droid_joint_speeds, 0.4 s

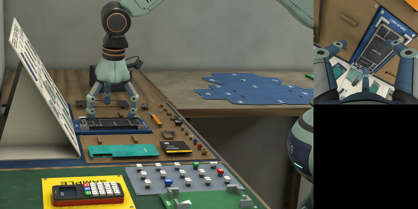R joints 5 40 84 -11 48 -94, 562 -89 43, 2 -15 -99, -11 98 -15, 100, tips 0 -58 146, 50 29 147, -51 29 147. Torso joints 274. Base. Camera 622 1274 435, -13 -96 -26, -99 12 6

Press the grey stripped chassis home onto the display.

[0.00, 0.02, 0.00, 0.00, -0.01, 0.00, 0.29, 0.000, 0.000, 0.000, 0.000, 0.000, 0.000, 0.000, 0.000, 0.000, 0.000, 0.000, 0.000, 0.000]
